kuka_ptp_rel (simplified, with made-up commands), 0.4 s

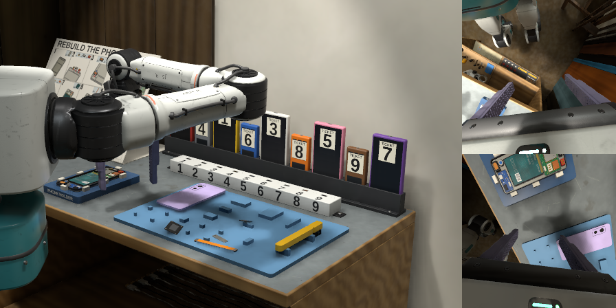R joints 94 56 -88 114 -86 93 37, 419 -245 65, 1 0 -100, 36 -93 0, 103. L joints 116 45 -88 121 -64 97 -102, 337 159 181, 0 0 -100, 0 100 0, 128. Torso joints 266. Camera -1168 -424 639, 95 -3 -31, -3 -100 1

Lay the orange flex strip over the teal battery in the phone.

R: PTP_REL {A1 -0.15, A2 18.09, A3 1.45, A4 13.56, A5 0.78, A6 0.98, A7 11.99}
